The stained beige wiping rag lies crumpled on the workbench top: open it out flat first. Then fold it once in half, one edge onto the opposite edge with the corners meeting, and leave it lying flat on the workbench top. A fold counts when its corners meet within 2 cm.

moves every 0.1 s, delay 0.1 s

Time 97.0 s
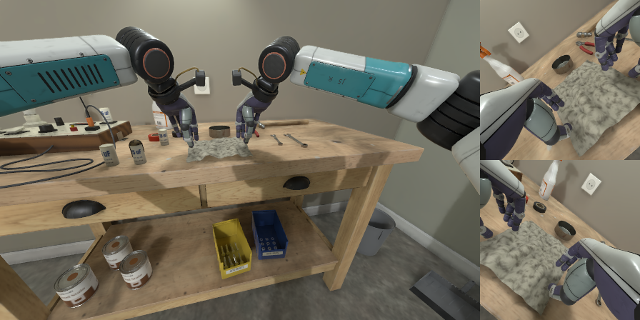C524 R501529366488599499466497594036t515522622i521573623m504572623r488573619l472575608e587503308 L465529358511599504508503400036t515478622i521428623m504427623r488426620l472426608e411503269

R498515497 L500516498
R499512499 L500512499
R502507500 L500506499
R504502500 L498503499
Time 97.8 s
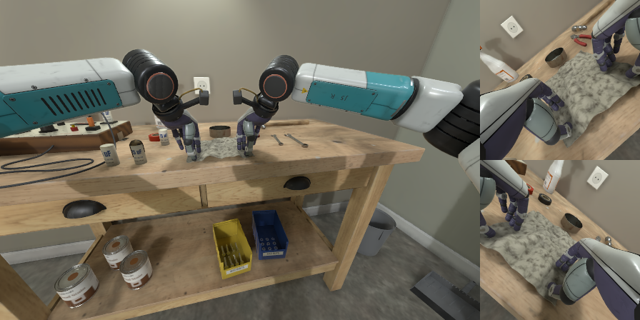C524 R502537364489599498466498594034t516523622i521573623m504572623r488573619l472575608e590506308 L465537356511599503507502400035t516477622i521428623m504427623r488426620l472426608e408507269

Rt498499500
R502502501 L499502500t498502500
Rt498498500m500500501 Lt497502501
Rt498498500
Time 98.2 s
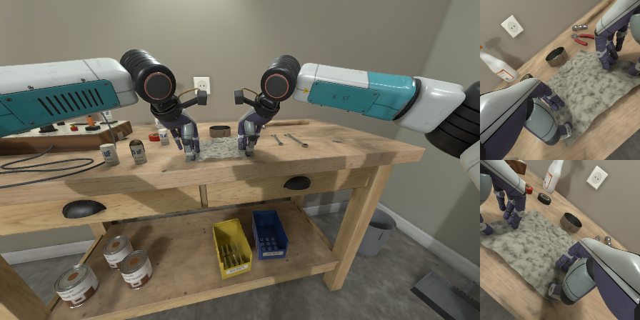C524 R502537364489599498466498594034t516524622i521573623m504573622r488573619l472575608e590506307 L465537356511599503507502400034t516476621i521428623m504427623r488426620l472426608e408507269

R501501500m500501501 L499501500t497502501
R500497500 L499497500e500495498
R500491501500500500500 L498492501t497503501
R500482504 L499482504t498502500
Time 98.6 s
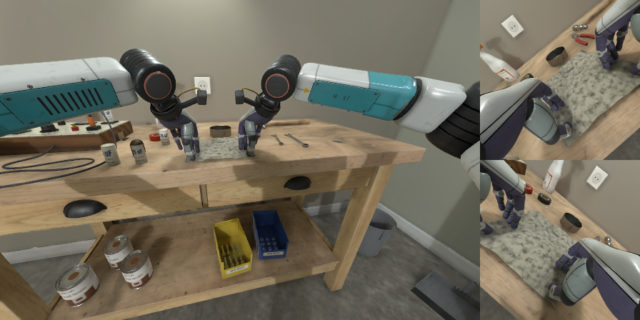C524 R503536364490599498466498594036t514522622i521573623m504573623r488573619l472575608e590506307 L465536356511599503507502400035t515477622i521428623m504427623r488426620l472426608e408506268

R499476509500500501500t501500500 L499476508t501500500
R497476517500500502500t501501500 L496476515500499499500
R496479522500500502500m500500499 L493479520501498498500t501499500
R496486519500500502500 L493485518501498498500
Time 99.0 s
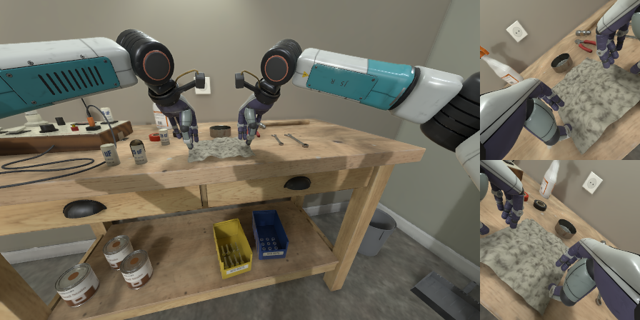C524 R502528368488599498466498594036t515522622i521573623m504573623r488573619l472575608e587503308 L464528360511599503508502400036t514479622i521428623m504427623r488426620l472426608e412503270

R497491513 L495491512
R499495506 L497496505500499499500
hold
hold
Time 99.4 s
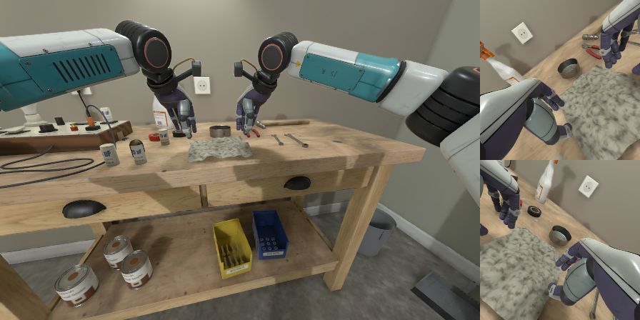C524 R501523374486599498466497594035t515523622i521573623m504573622r488573619l472575608e582502310 L461523365514599504510502401036t515478622i521428623m504427623r488426620l472426608e416502272

R500500500
L501500500
R498504500 L503504502500501501500
R497510500500500499500 L505510504500502502500
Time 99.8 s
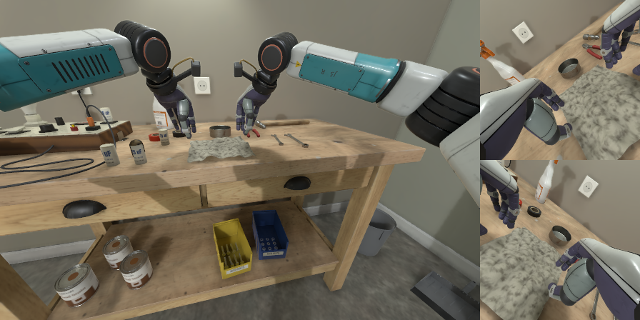C524 R501523374486599498466497594035t515523622i521573623m504573622r488573619l472575608e583502310 L461524366514599504510502401036t515478622i521428623m504427623r488426620l472426608e416502272

R497519501501500498500 L508518504501502502500
R496524501501500498500e500504501 L508524505501502502500e502509504
R496524501 L504524504500501502500e500507502
R497518500 L501519501
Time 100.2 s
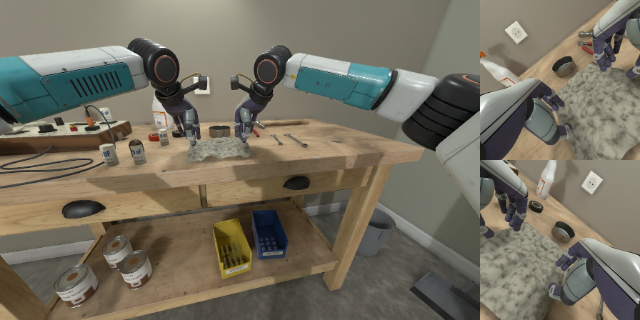C524 R499531375489599499466497594035t515523622i521573623m504573622r488573619l472575608e582504310 L464531368511599504507503400036t515478622i521428623m504427623r488426620l472426608e417505274

R499512499 L499512499
R500507500 L500507500
hold
R501502500500500499500 L500503500
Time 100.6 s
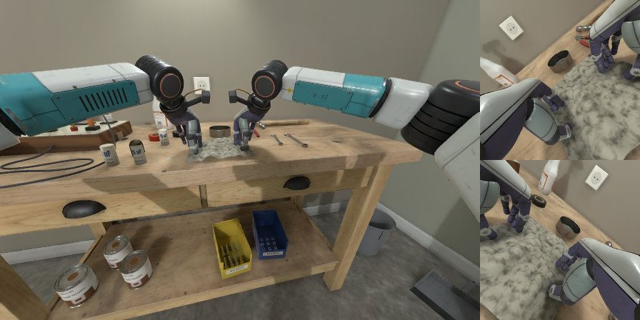C524 R498537375489599499466497594035t515523622i521573623m504573622r488573619l472575608e583506311 L464537368510599504507503400036t515478622i521428623m504427623r488426620l472426608e416507274

R501502500 L501503500t501499499
R501502500t500503500i500497500m500497500r500497500l500497500 Lt500496500i500505500m500503500r500505500l500503500
Rt500504500i500495500m500496500r500495500l500496500 Lt500495500i500507500m500504500r500506500l500504500
Rl500496500 Li500507500m500504500r500506500l500504500
